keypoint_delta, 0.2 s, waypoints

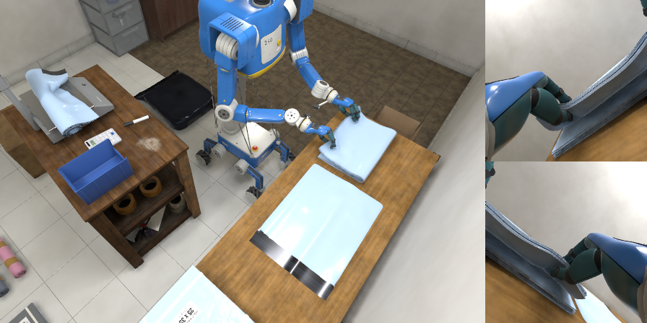R 424 1114 849, 58 67 -47, 52 -74 -42, 4, tips 27 30 125, 22 53 126, 7 45 125. L 559 1113 1012, 58 66 -47, -52 75 42, 5, tips 5 -31 124, 22 -47 125, 9 -55 128. Base. Camera 1967, 1 83 56, 100 -1 0

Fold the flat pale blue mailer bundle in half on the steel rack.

R501500500501498498496504502t493535486i496474488m497493495 L500500500502497498497505502t514465487i497520489m495517491 B500500500
